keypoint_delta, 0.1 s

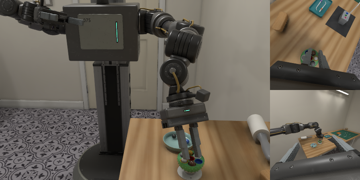R -237 114 901, 82 7 -57, -53 -25 -81, 110. L 137 395 511, 17 83 -53, -95 0 -30, 22. Camera 474, -1 39 92, 100 2 0

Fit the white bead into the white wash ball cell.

R500500500 L480502508523494494519494504
